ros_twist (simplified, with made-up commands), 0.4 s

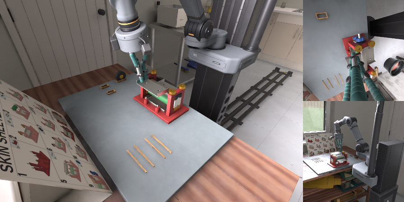R 553 18 150, -25 -1 -97, -82 -53 22, 7. Base. Camera 914 474 467, -54 -60 -60, -76 65 3

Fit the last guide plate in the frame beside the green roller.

twist: {linear: {x: 0.000, y: 0.000, z: -0.026}, angular: {x: 0.00, y: -0.01, z: -0.01}}
gripper: {position: 0.000}
cmd_vel: {linear: {x: 0.000, y: 0.000}, angular: {z: 0.000}}
